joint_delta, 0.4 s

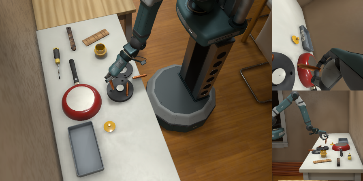R joints -15 43 122 -44 -26, 610 144 113, 46 -16 -87, 77 57 30, 1, tips 17 35 106, 18 58 108, 6 45 63. Torso joints 755. Base. Camera 793 875 1293, -21 -46 -87, -92 39 2

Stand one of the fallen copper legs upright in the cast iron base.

R482496505475314499t503519489i504482488m500500500 B500500500
